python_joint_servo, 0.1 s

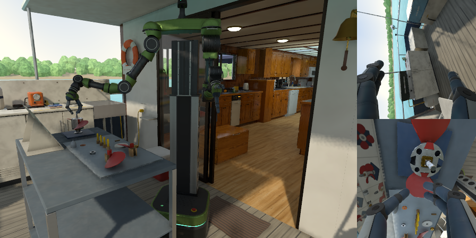R joints 72 28 75 33 -81 138, 326 -745 190, 4 15 -99, -90 43 2, 28, tips 0 -23 146, 12 22 147, -12 22 146. L joints 12 -14 140 0 -98 0, 495 312 332, 91 20 -37, -36 -8 -93, 126, tips 0 75 145, 12 -74 147, -12 -74 147. Torso joints 798. Base. Camera 1697 360 456, -96 -22 -20, -23 97 0
right.servo_j([1.255, 0.495, 1.311, 0.570, -1.413, 2.409])
right.gripper.move(0.028)
right.move_thumb(0.000, -0.023, 0.146)
right.move_index(0.012, 0.022, 0.147)
right.move_middle(-0.012, 0.022, 0.146)
left.servo_j([0.218, -0.250, 2.450, -0.002, -1.703, -0.001])
left.gripper.move(0.126)
left.move_thumb(0.000, 0.075, 0.145)
left.move_index(0.012, -0.074, 0.147)
left.move_middle(-0.012, -0.074, 0.147)
torso.move(0.798)
base.move(0.000, 0.000, 0.000)

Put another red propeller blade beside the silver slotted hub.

right.servo_j([1.255, 0.504, 1.345, 0.568, -1.453, 2.434])
left.servo_j([0.218, -0.250, 2.450, -0.001, -1.704, -0.001])
